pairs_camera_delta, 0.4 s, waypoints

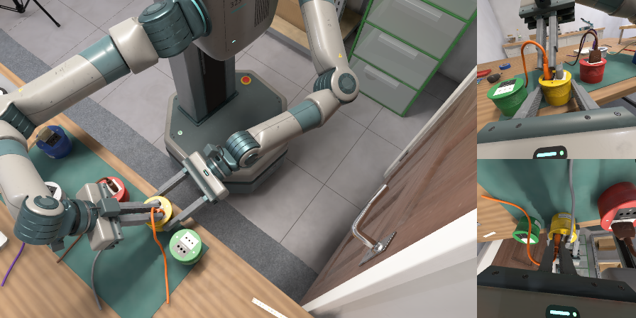R -193 123 879, 61 6 79, -42 -82 38, 13. L -192 134 938, -79 62 -3, -59 -73 35, 69. Camera 1719, 0 -43 -90

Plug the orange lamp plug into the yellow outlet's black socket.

R: position x=-1 y=+0 z=-2 rotation rx=+0.1 ry=+0.0 rz=+0.0 grip=+15 | L: position x=+1 y=+1 z=+1 rotation rx=+0.1 ry=+0.2 rz=-0.3 grip=-10
